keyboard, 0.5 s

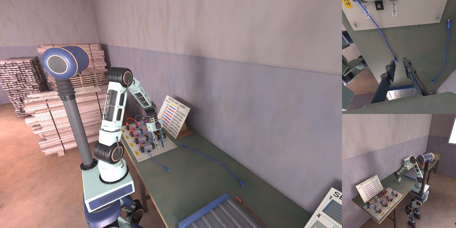R -81 679 906, 25 93 -28, 76 -1 65, 27. Base. Camera 818, -1 43 90, 100 2 0

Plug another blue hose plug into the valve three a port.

> d4 f53 s47 k15 q3 l13
